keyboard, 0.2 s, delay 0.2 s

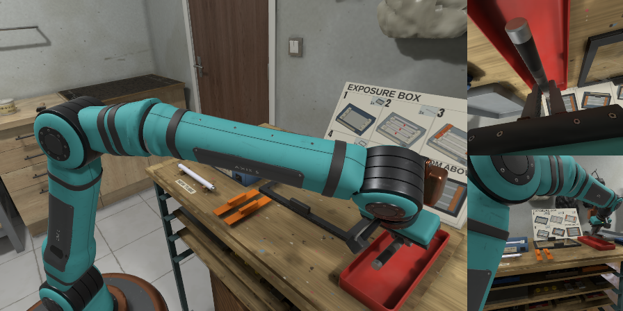R 301 409 417, 45 82 36, -63 0 78, 15. Base. Camera 498, -3 46 89, 100 6 0

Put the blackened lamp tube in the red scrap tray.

> x15
